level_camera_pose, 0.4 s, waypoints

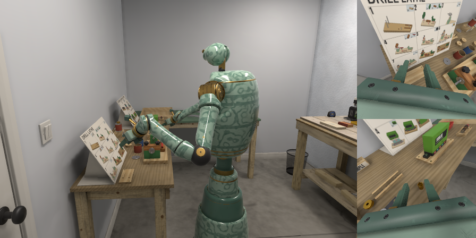R -134 562 2017, -68 52 53, 62 1 78, 40. L -279 414 1135, -63 64 43, 56 0 83, 40. Base. Camera 619, 0 24 97, 100 1 0
R467641754432552553562501578040 L430604534437564543556500583040 B500500500

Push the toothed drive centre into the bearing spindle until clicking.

R467643756432551553561501579040 L430603534437564543556500583040 B500500499
